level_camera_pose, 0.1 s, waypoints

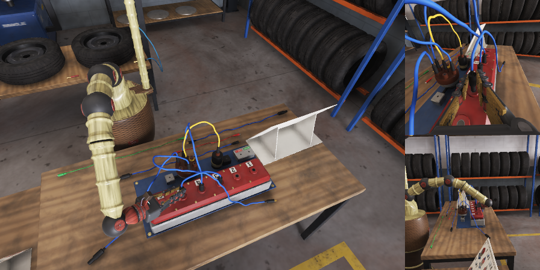R -87 881 462, 70 35 62, 66 0 -75, 20. Base. Camera 1059, 1 75 66, 100 -1 0
R478720366570535562566500425020 B500500500

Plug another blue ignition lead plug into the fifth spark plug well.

R478722365569536562567500426000
